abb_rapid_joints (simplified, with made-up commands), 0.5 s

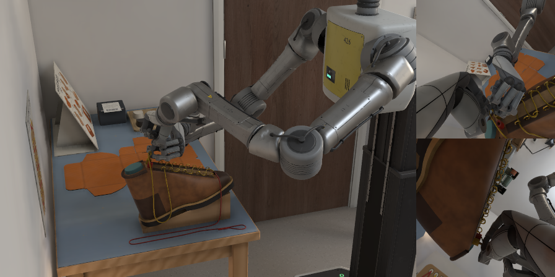R joints 29 23 -31 79 -73 26 15, 726 -12 236, 94 34 -5, -34 94 -8, 0, tips 18 43 122, 19 57 124, 7 48 69, -11 46 61. L joints 57 32 -45 92 75 -57 -35, 720 -10 265, 30 -17 -94, -4 98 -19, 0, tips 22 -47 87, 19 -50 134, 7 -47 80, -11 -43 71. Torso joints 832. Base. Camera 941 1406 935, -24 -88 -41, -96 27 -2
T_ROB_R: MoveAbsJ [28.8,23.0,-31.2,79.5,-72.8,26.1,14.7], v10, fine, tool0;
T_ROB_R: g_MoveTo 0.0;
T_ROB_R: Set_thumb [18.4,43.0,122.2];
T_ROB_R: Set_index [19.5,56.6,123.8];
T_ROB_R: Set_middle [7.0,48.1,68.6];
T_ROB_R: Set_ring [-10.9,46.0,60.7];
T_ROB_L: MoveAbsJ [57.1,31.5,-45.3,92.1,74.6,-56.7,-35.5], v10, fine, tool0;
T_ROB_L: g_MoveTo 0.0;
T_ROB_L: Set_thumb [22.4,-47.3,86.7];
T_ROB_L: Set_index [19.2,-49.9,133.9];
T_ROB_L: Set_middle [6.6,-47.2,80.5];
T_ROB_L: Set_ring [-10.7,-43.4,71.4];
Set_torso [831.8];
Set_base [0.0,0.0,0.0];

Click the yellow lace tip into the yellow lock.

T_ROB_R: MoveAbsJ [28.9,22.8,-31.2,79.2,-72.7,26.2,14.4], v10, fine, tool0;
T_ROB_R: Set_thumb [17.4,47.5,120.2];
T_ROB_R: Set_index [20.0,54.1,122.9];
T_ROB_R: Set_middle [7.2,48.1,69.1];
T_ROB_R: Set_ring [-11.0,46.1,61.1];
T_ROB_L: MoveAbsJ [56.8,30.8,-45.6,90.1,74.8,-55.9,-37.3], v30, fine, tool0;
T_ROB_L: Set_thumb [22.9,-47.3,86.7];
T_ROB_L: Set_index [18.7,-52.2,134.8];
T_ROB_L: Set_middle [6.5,-46.8,80.8];
T_ROB_L: Set_ring [-10.7,-43.3,71.0];
